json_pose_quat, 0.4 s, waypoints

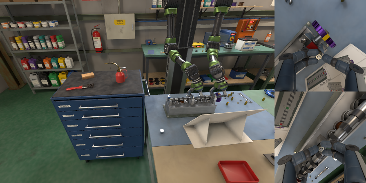R 537 -81 156, -1 0 -100, -74 -68 1, 6, tips 0 -13 130, 12 9 131, -12 11 131. L 538 107 156, -1 0 -100, 74 67 -1, 8, tips 0 13 129, 12 -12 131, -12 -11 130. Base. Camera 1364 -581 802, -83 4 -56, 6 100 -2
{"right": {"position": [0.537, -0.081, 0.156], "rotation": [0.004, 0.915, -0.402, -0.006], "gripper": 0.006, "thumb": [0.000, -0.013, 0.130], "index": [0.012, 0.009, 0.131], "middle": [-0.012, 0.011, 0.131]}, "left": {"position": [0.538, 0.107, 0.156], "rotation": [0.006, -0.404, -0.915, 0.001], "gripper": 0.008, "thumb": [0.000, 0.013, 0.129], "index": [0.012, -0.012, 0.131], "middle": [-0.012, -0.011, 0.130]}, "base": [0.000, 0.000, 0.000]}

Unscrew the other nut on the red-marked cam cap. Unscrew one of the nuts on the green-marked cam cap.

{"right": {"position": [0.539, -0.079, 0.156], "rotation": [0.000, 0.922, -0.388, -0.003], "gripper": 0.000, "thumb": [0.000, -0.005, 0.125], "index": [0.012, 0.003, 0.127], "middle": [-0.012, 0.005, 0.128]}, "left": {"position": [0.539, 0.108, 0.155], "rotation": [-0.002, -0.385, -0.923, 0.001], "gripper": 0.004, "thumb": [0.000, 0.012, 0.129], "middle": [-0.012, -0.009, 0.131]}}
